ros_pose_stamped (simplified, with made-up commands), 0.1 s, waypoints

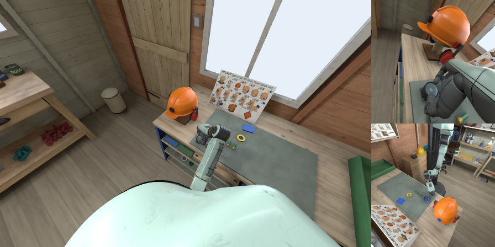R 394 -387 51, 4 10 -99, 93 -36 0, 20, tips 22 29 129, 23 82 131, 8 53 78, -14 51 69. Base. Head -36 52. Camera 91 -44 780, 50 -36 -78, -59 -81 0
pose: {position: {x: 0.3938, y: -0.3871, z: 0.0512}, orientation: {x: -0.824, y: -0.563, z: -0.044, w: 0.028}}
gripper: {position: 0.0196}
thumb: {thumb_x: 0.0222, thumb_y: 0.0291, thumb_z: 0.1290}
index: {index_x: 0.0229, index_y: 0.0822, index_z: 0.1311}
middle: {middle_x: 0.0081, middle_y: 0.0535, middle_z: 0.0782}
ring: {ring_x: -0.0135, ring_y: 0.0506, ring_z: 0.0692}
base: {forward: 0.0000, left: 0.0000, turn_left: 0.000}
head: {pan: -0.626, tilt: 0.902}

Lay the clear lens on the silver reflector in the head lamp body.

pose: {position: {x: 0.3944, y: -0.3867, z: 0.0509}, orientation: {x: -0.824, y: -0.563, z: -0.050, w: 0.029}}
gripper: {position: 0.0240}
thumb: {thumb_x: 0.0222, thumb_y: 0.0251, thumb_z: 0.1290}
index: {index_x: 0.0229, index_y: 0.0872, index_z: 0.1311}
middle: {middle_x: 0.0081, middle_y: 0.0525, middle_z: 0.0832}
ring: {ring_x: -0.0135, ring_y: 0.0496, ring_z: 0.0742}
base: {forward: -0.0002, left: 0.0000, turn_left: 0.001}
head: {pan: -0.623, tilt: 0.902}
